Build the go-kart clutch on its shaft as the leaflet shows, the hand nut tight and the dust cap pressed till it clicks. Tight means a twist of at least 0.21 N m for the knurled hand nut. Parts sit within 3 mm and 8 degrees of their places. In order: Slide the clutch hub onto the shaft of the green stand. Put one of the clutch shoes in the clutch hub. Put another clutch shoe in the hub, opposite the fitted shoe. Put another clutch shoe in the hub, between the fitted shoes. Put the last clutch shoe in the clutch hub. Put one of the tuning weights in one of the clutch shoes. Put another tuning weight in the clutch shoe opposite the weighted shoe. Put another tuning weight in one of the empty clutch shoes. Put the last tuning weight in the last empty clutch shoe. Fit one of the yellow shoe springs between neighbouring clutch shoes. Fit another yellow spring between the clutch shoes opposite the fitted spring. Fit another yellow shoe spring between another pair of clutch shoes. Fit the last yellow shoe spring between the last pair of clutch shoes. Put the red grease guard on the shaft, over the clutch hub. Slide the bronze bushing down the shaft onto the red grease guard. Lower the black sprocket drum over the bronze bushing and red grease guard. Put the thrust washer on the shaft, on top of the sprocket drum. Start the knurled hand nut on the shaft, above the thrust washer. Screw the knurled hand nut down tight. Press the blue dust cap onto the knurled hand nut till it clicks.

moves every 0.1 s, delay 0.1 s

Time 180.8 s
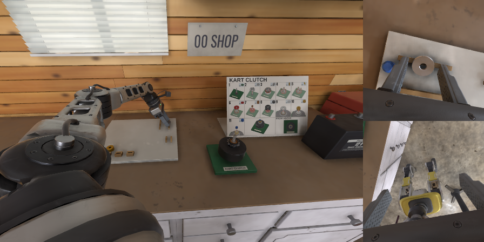C533 R574503250500600500564500423110e595482190 L483603406545589503507500400048e439540336 E550533

L500500500500500500495
hold
L500500500500500500495
hold
L500500500500500500495
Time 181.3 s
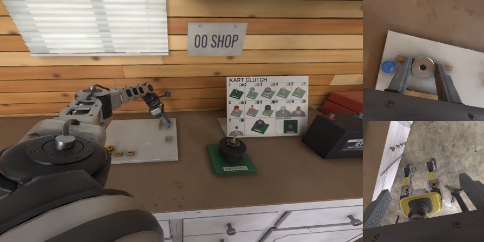C533 R574503250500600500564500423110e595482190 L483603406545589503507500400038e439540336 E550533

hold
L500500500500500500495
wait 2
L500496500
L500492500
L500486500
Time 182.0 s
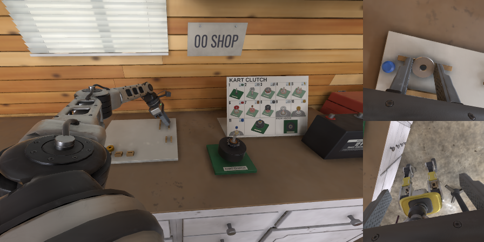C533 R574503250500600500564500423110e595482190 L483601406545589503507500400035e439540336 E550533

L500483500
L500484500
L500488500
L500493500
hold
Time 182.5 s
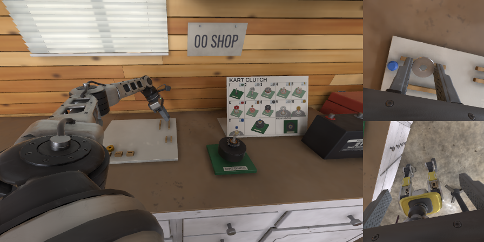C533 R574503250500600500564500423110e595482190 L483594406545589503507500400035e437538335 E550533

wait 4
L501501500
hold
hold
hold
L500492500
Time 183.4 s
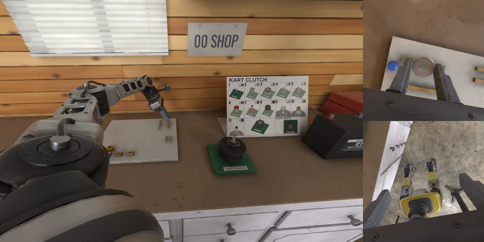C533 R574503250500600500564500423110e595482190 L483595406545589503507500400035e437538335 E550533

L501483499
L506471495500500501500
L513463489500500503500
L524466479500500505500
L534476470499500506500
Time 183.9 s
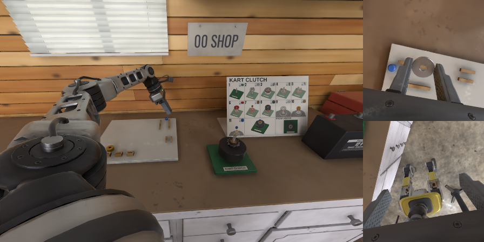C533 R574503250500600500564500423110e595482190 L489580400541591503507500400035e434534334 E550533

L539484466499500507500
L541489465499501507500
L541492464499501507500e513498507
L542493463499500507500e518497509
L542493463499500508500
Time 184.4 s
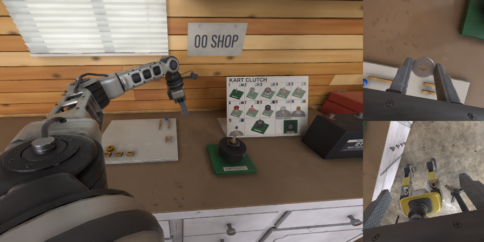C533 R574503250500600500564500423110e595482190 L511573381528596502507500400035e439533337 E550533

L542493463499500508500
L541493464499500508500
L540493464499500507500
L539494465499500507500
L537495467499500507500e540495505
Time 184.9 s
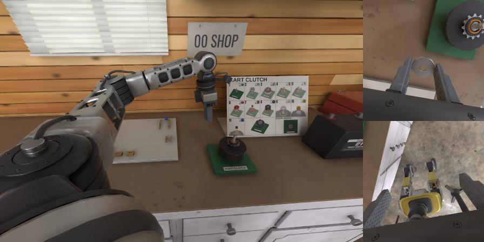C533 R574503250500600500564500423110e595482190 L534570361514599501507500400035e459532342 E550533

L534498470500500506500e538494503
L531500473500500505500e536497501
L527504477499500505500e533500499
L523508480499500504500e528501498
L515511487500500502500e517502498
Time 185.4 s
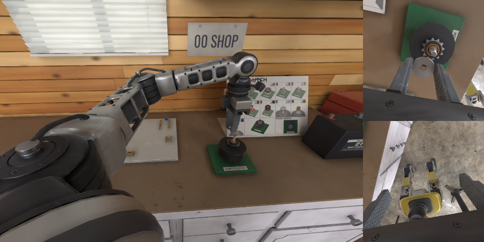C533 R574503250500600500564500423110e595482190 L550571347503600500507500400035e478531342 E550533

L508511493500500501500
L502508498
hold
hold
hold
hold
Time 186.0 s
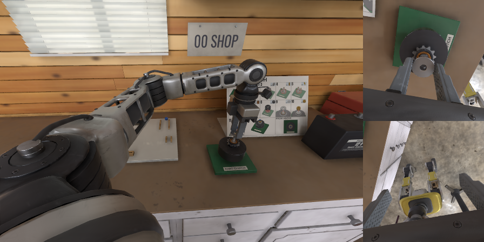C533 R574503250500600500564500423110e595482190 L552574345502600500507500400035e480532342 E550533

hold
L500502500501500499500
L500504499501500498500
L500506499
L500508500
L500512500
L500514500
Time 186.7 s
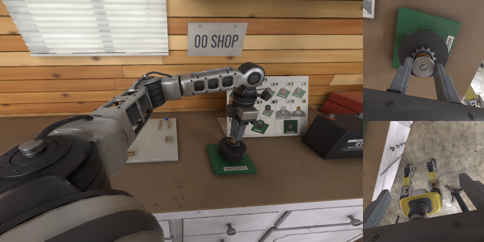C533 R574503250500600500564500423110e595482190 L552577345504600501507501400035e479534342 E550533

L500512500
L500509500
L500505500
hold
hold
